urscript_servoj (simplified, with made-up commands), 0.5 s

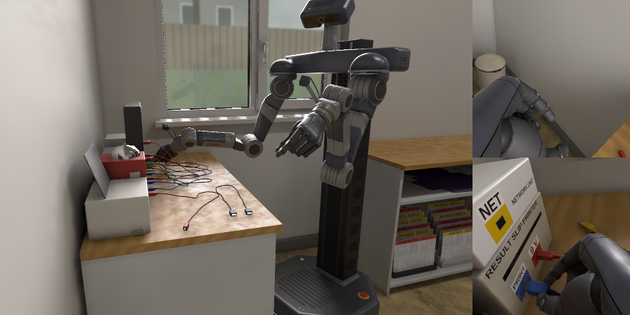R joints 42 30 -27 70 -33 -62 119, 570 -552 799, 68 -26 -68, -35 -94 1, 4, tips 16 33 124, 16 59 126, 7 45 63, -10 43 56, -22 42 51. L joints -1 27 20 122 5 -91 47, 526 265 995, 56 -47 -68, -65 -76 -1, 18, tips 15 -24 124, 15 -71 125, 6 -43 74, -10 -40 66, -21 -39 60. Torso joints 522. Base. Camera 1094 873 1175, -56 -80 -23, -82 58 0
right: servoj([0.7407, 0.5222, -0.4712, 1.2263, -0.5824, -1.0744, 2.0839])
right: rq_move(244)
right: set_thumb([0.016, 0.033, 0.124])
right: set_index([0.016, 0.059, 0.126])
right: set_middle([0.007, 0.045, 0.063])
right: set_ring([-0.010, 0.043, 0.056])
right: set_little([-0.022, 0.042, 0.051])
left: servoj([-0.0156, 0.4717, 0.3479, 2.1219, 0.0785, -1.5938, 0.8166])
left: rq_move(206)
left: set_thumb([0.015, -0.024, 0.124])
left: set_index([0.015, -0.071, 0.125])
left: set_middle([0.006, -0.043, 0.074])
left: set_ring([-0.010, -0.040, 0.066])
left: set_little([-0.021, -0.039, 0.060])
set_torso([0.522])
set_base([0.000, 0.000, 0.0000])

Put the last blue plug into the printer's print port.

right: servoj([0.7078, 0.5757, -0.4251, 1.1824, -0.4951, -1.1216, 2.1145])
right: rq_move(255)
right: set_thumb([0.019, 0.064, 0.110])
right: set_index([0.022, 0.028, 0.110])
right: set_middle([0.007, 0.044, 0.064])
right: set_little([-0.021, 0.041, 0.051])
left: servoj([-0.0161, 0.4723, 0.3472, 2.1195, 0.0773, -1.5926, 0.8170])
left: set_middle([0.006, -0.044, 0.074])
left: set_ring([-0.010, -0.040, 0.065])
set_base([0.000, 0.000, 0.0001])
